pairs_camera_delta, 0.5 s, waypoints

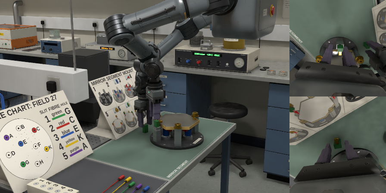R 2 130 1900, 2 96 27, 75 -19 63, 44. L 44 83 1719, 2 96 28, -32 -26 91, 33. Base. Camera 695, -2 -96 -27

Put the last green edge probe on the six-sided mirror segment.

R: position x=+0 y=+14 z=+4 rotation rx=+0.3 ry=+0.7 rz=+0.1 grip=-40 | L: position x=-45 y=+20 z=-92 rotation rx=+0.6 ry=+50.1 rz=+14.3 | base forward=+0 left=+0 turn_left=+0.0
